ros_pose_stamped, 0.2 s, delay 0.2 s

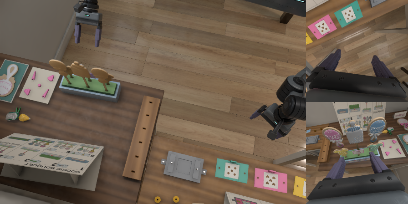R 268 -620 253, 76 11 -64, 15 -99 2, 74. L 361 156 222, 3 -10 -99, -47 -88 7, 94. Base. Camera 767 -154 1194, -34 -12 -93, -34 94 1
right_pose: {position: {x: 0.2683, y: -0.6197, z: 0.2531}, orientation: {x: -0.904, y: -0.073, z: -0.421, w: 0.025}}
right_gripper: {position: 0.0739}
left_pose: {position: {x: 0.3608, y: 0.1560, z: 0.2221}, orientation: {x: 0.970, y: -0.239, z: 0.028, w: 0.045}}
left_gripper: {position: 0.0940}
base: {forward: 0.0000, left: 0.0000, turn_left: 0.000}

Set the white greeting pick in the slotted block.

finished: true
